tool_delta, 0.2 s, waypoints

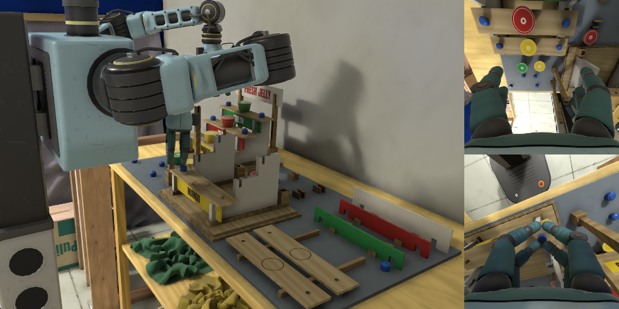R -137 357 1037, -8 100 -4, -21 2 98, 0, tips 18 -8 131, 19 8 131, -19 11 131, -19 -10 131. L -59 208 1268, 0 100 0, 55 0 -84, 112, tips 19 66 131, 19 -66 131, -19 -66 131, -19 66 131. Base. Camera 477, 1 31 95, 100 -3 0

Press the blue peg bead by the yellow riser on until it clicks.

R500500502500500500499t500507499i500492498m500493498r500507498 L500500500500500500500 B500499500
